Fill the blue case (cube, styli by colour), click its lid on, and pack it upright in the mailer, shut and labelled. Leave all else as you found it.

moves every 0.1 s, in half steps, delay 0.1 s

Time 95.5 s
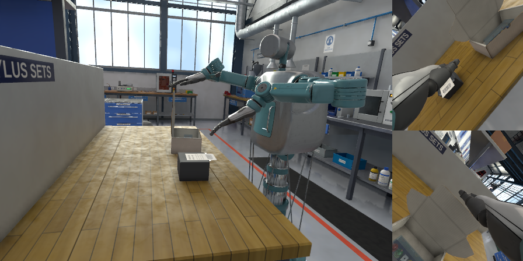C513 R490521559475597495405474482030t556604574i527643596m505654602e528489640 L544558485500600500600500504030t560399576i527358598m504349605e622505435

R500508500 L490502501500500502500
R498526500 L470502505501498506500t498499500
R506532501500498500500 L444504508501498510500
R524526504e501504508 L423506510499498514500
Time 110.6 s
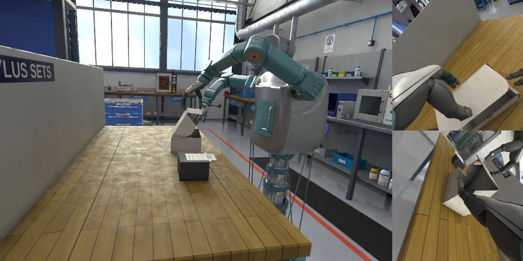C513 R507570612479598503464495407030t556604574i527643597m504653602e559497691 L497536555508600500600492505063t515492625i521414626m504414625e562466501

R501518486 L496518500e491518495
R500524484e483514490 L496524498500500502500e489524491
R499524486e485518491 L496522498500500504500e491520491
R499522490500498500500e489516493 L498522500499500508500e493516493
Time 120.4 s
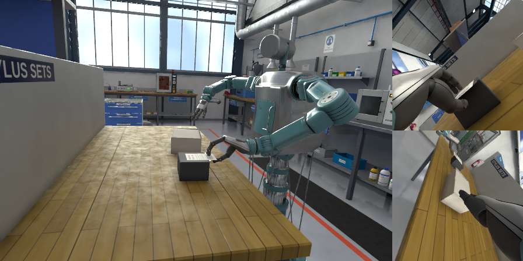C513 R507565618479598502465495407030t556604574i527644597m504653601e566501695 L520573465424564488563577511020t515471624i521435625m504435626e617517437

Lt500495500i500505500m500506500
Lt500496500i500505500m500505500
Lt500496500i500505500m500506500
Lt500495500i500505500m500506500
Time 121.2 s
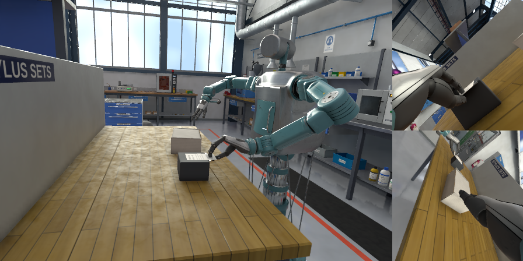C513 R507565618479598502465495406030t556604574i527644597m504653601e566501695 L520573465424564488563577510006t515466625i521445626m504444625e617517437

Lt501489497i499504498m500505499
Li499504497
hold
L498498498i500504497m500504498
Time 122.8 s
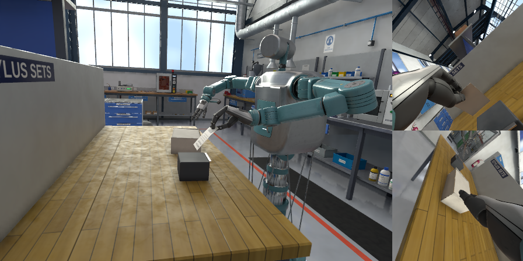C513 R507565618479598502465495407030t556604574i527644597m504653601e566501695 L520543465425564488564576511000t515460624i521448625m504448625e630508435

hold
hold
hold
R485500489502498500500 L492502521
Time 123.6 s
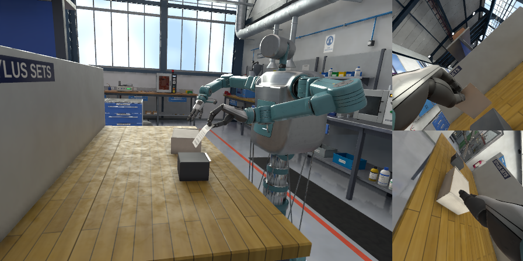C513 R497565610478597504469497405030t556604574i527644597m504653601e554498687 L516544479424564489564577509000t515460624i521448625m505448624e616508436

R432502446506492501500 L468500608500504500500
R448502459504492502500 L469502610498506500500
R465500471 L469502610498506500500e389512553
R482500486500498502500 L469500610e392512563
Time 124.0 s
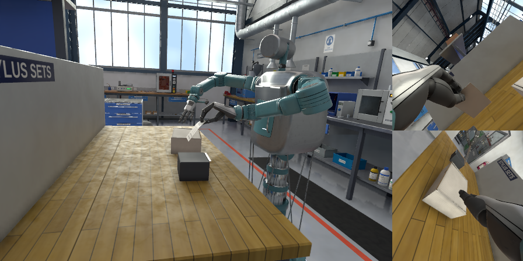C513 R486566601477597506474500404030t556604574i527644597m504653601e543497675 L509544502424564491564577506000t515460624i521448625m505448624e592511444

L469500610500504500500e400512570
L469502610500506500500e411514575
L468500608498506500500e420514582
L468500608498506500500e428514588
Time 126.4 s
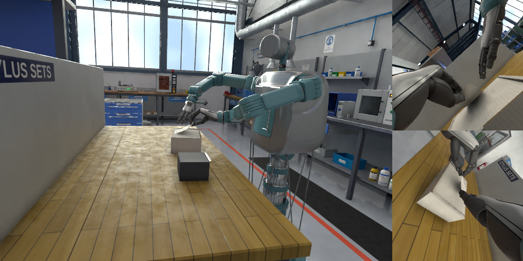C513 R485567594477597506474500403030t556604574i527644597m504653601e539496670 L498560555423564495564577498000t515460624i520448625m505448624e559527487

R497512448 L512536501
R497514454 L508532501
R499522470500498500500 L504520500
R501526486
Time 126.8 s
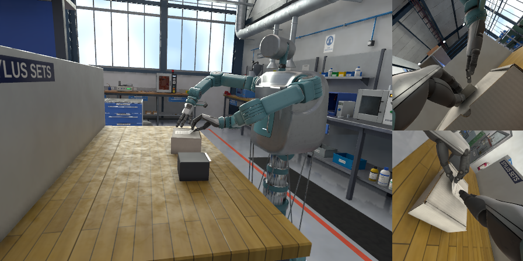C513 R485569585477597506474500403030t556604574i527644597m504653601e535496664 L500566555423564495564577498000t515460624i520448625m505448624e561530487

R500528496
R500528500
R500526500e498508496
R500522500m500499502e497502494
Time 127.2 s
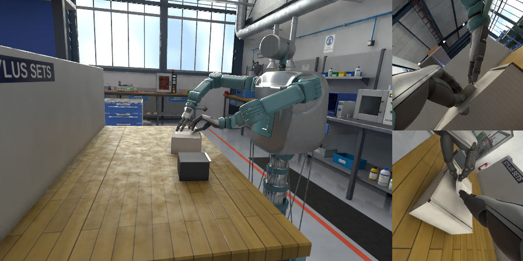C513 R485575584476597505475499403031t556604574i526645595m504654600e534499662 L500566555423564495564577498000t515460624i520448625m505448624e561531487

Rm501499502
R500514500i501498502
Rm501498503
Ri501497503m501497504
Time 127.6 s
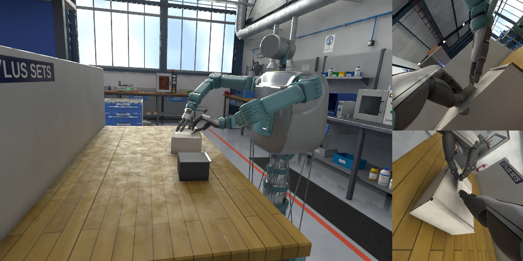C513 R485576584476597503475496403032t556604574i526645594m503655600e534500662 L500566555423564495564577498000t515460624i520448625m505448624e561531488

Ri501497504m502497503
Ri502497504m502498502
Ri502497504m502498503
Ri502496504m502496504
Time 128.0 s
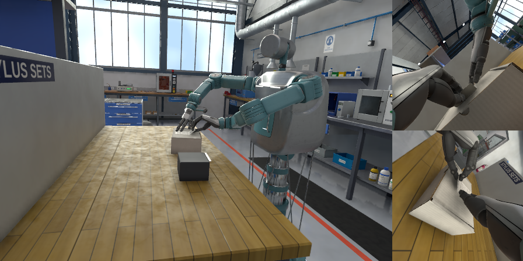C513 R485576584475597502475496403031t556604574i526645595m504655600e534500662 L500566555423564495564577498000t515460624i520448625m505448624e561531488

Ri502496505m502496504 Li500503499m500502499
Ri501496505m502498502 L498498500t500499500i500501500m500501500
Rm502496504 L496494500t500501500i500499500m500499500
Ri501496504 L494492499t500502500i500499500m500498500
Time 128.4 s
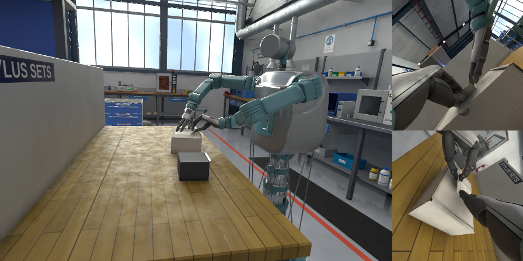C513 R484576584475597502475496403031t556604574i527644596m504654601e534500662 L500566555423564495564577498000t515461624i521447625m505448624e561531488

Rm502496505 L492492499t500502500i500498500m500497500
Rm502496505 L492494499t500502500i500497500m500497500
Ri502496504 L496494500t500505500i500494500m500494500
L512494501t500512500i500488501m500488501e498494500
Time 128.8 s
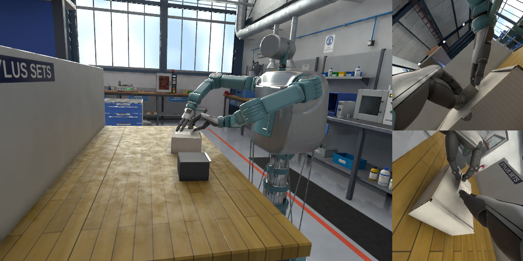C513 R484576584475597502475496403030t556604574i527644596m504654601e534500662 L499564555423564495564577498005t514465625i521444625m505444624e560530487

L528496499t501516499i500487501m500487501e500496498
L540494496t500512498m500490501e503500492
Ri499496505 L547490487t499508498i500495500e506500481
Ri498495506 L540486460e512490457
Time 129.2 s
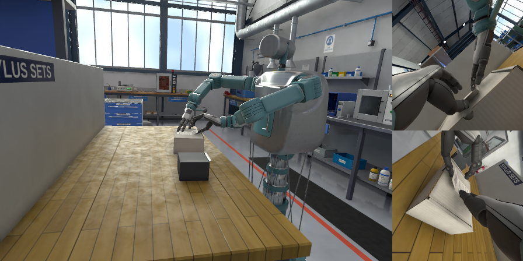C513 R485576583475597501476495403031t556604574i530644595m508654601e534500662 L505563554423564495564577498034t516480624i521431626m505431625e561530486

R497512506i497495506m497495506 L515484430t499499500e520478434
R495506507i497495506m497495506 L500486418t500495501e527472423
R497498506i496495506 L502486415e534470422
R500496504i496495506m496495505 L504484415e539468426
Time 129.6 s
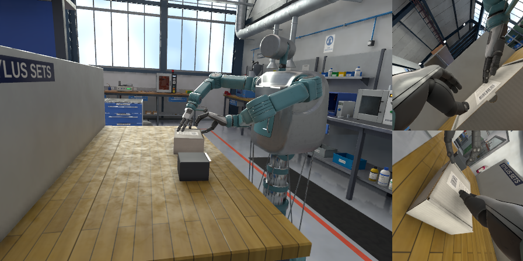C513 R485575583476597502476496403030t556604574i529643597m507654602e534500662 L508560540423564495564577498033t515479624i521431625m505431625e565526475

R508496501 L502484419e543468429
R527498493i498497503 L502488436e539476444
R543502486i499497503 L501490454e528482463
R543510486i501497502m501499501 L502496476
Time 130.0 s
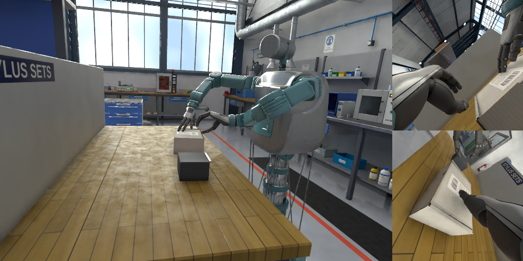C513 R490574582476597505475499403026t556604574i524640601m502650605e534498662 L509557524423564495564577498031t516477624i521431625m505431625e575519459

R529516489i502498501
R518516494i503500500m503500500
R514512497i503500500m503501500
R514504497i504500500m504501500
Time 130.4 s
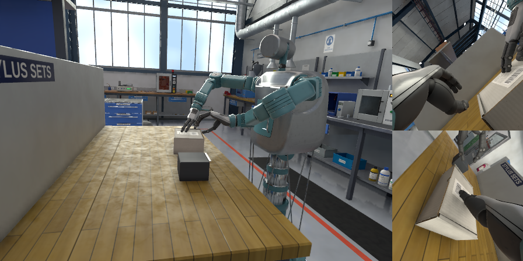C513 R493575581476597504473497404028t556604574i521641599m500652604e534499663 L509557523423564495564577498031t516477624i521431625m505431625e576518458

R518496496i505501499m505501500
R534494495i505500500m505498501
R548498495i506500500m504497502
R542506498i503502498m503498501
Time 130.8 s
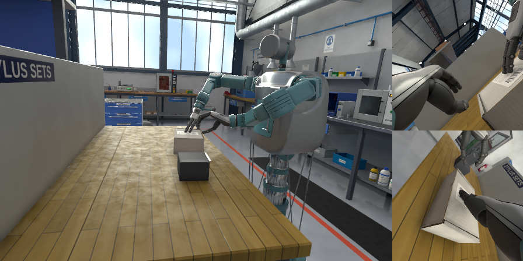C513 R498574580477597505474499403028t556604574i526641599m505652604e535499664 L509557523423564495564577498031t516477624i521431625m505431625e576518458

R526514497i500502498m502501498
R512516499i499501499m502502498
R508512499i499501500
Rm504501500
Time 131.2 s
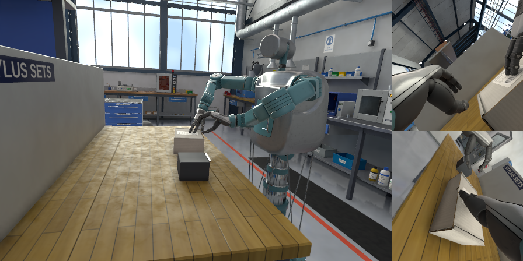C513 R503576580476597505474498403030t556604574i526644596m503654601e536501665 L509557523423564495564577498031t516477624i521431625m505431625e576518458

Ri501499501m504499502
Ri502500500
Ri503500500
Ri503499500m503497503
Ri503499500
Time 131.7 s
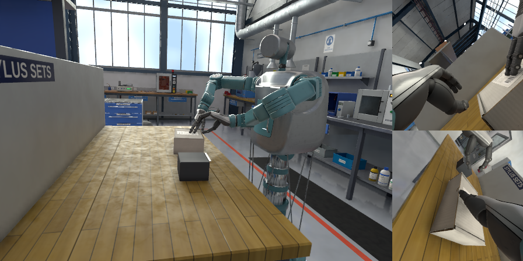C513 R503576580476597504474498403031t556604574i526645595m504655600e536501666 L509557523423564495564577498031t516477624i521431625m505431625e576518458

hold
Ri502498502
R502504500m503497503 L500498500t500503500i500496500m500496500
R502488502m503497504 L494494501t500508500i500491500m500491500
R501472506i501498503m503497504 L490488499t500514500i500486500m500486500
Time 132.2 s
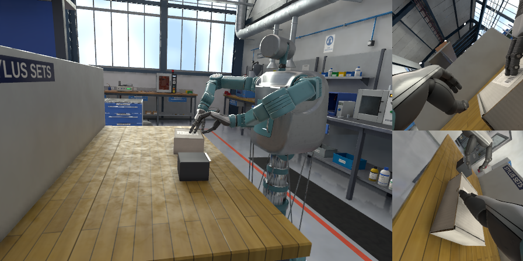C513 R503576580476597505474498403031t556604574i527644595m504654601e536501666 L509557523423564495564577498032t516477624i521430625m505430625e576518458

R500458520i500499502 L488486501t500512500i500488500m500488500
R502454536i499500500m498501499e523464530 L490488501
R504462560e537472547 L494492501
R504472580i499501499e553486565
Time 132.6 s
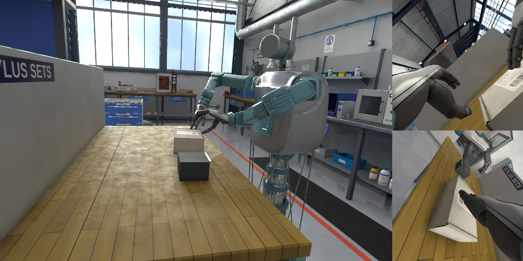C513 R504568584477597506475500403029t556604574i528643598m507652604e538496670 L507555523423564495564577498060t515490624i521416626m504416625e575517458

R505478592m499501499e563496570 Le500498500
R505478592e569504566
R507480590e570510559
R504480584 L500500500
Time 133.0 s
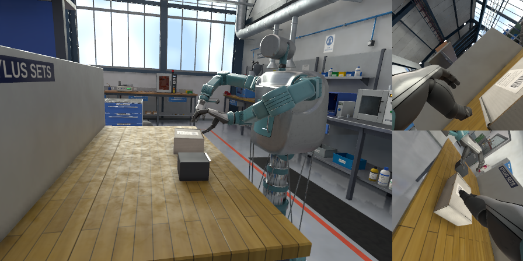C513 R504563602476597506475500403030t556604574i527644596m505654602e551494684 L507554523423564495564577498061t515491624i521415626m504415625e575516458

R505486568
R503490546
R500494524
hold
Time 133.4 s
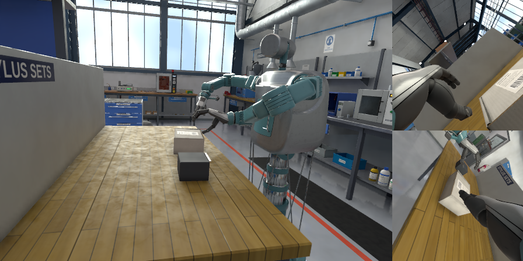C513 R505559617477597506475500403030t556604574i527644596m505654602e563497694 L507554523423564495564577498061t515491624i521415626m504415625e575516458

hold
hold
hold
R505488508 L509482493
R512474517 L519464486
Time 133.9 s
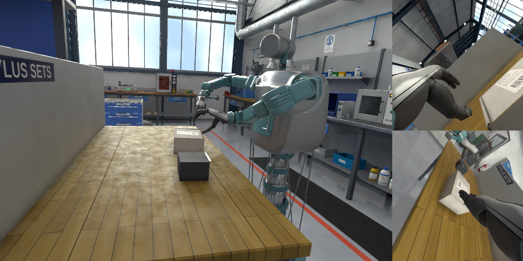C513 R505559618477597506475500403030t556604574i527644596m505654602e563497694 L507554523423564495564577498061t515491624i521415626m504415625e575516458

R516466523 L528448481
R516466523 L530444479
R514468521 L526450479e524468474
R512472517 L519462484
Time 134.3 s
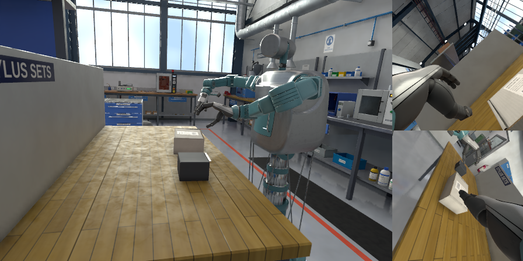C513 R508553622476597506475500403030t556604574i527644596m505654602e569499697 L512544519423564495564577498061t515491624i521415626m504415625e580511453

R507484509 L511478491
hold
hold
hold
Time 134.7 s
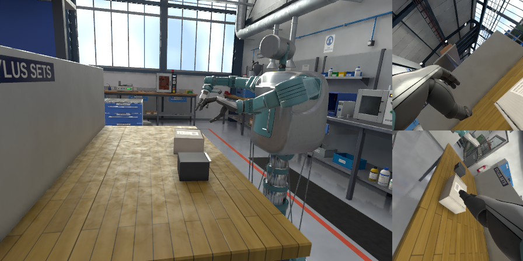C513 R510549624477597506475500403030t556604574i527644596m505654602e572500698 L515539517423564495564577498061t515491624i521415626m504415625e583508450

hold
hold
hold
hold
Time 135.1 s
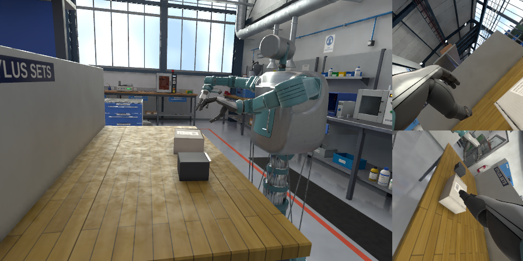C513 R510549624477597506475500403030t556604574i527644596m505654602e572500698 L515539517423564495564577498061t515491624i521415626m504415625e583508450

hold
hold
hold
hold
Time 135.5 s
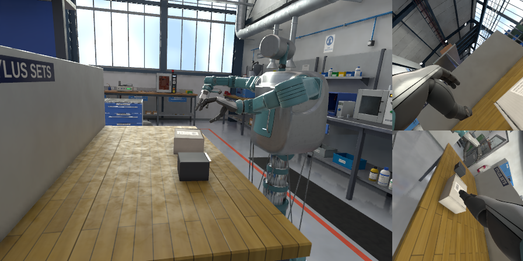C513 R510549624477597506475500403030t556604574i527644596m505654602e572500698 L515539517423564495564577498061t515491624i521415626m504415625e583508450

done
